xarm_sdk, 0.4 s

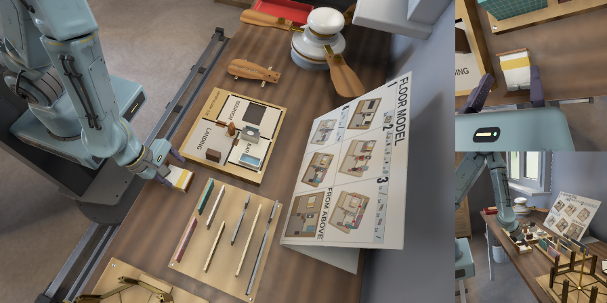R 452 -93 64, 56 1 -83, 1 -100 -1, 66. Base. Camera 694 -287 688, -18 47 -87, 93 36 0
arm.set_servo_cartesian([452.4, -93.1, 63.8, -179.4, -33.8, 0.0])
arm.set_gripper_position(780)
base.move(0.0, 0.0, 0.0)

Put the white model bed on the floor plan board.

arm.set_servo_cartesian([452.3, -89.3, 28.2, -179.4, -33.7, 0.5])
base.move(0.0, -0.2, 0.0)
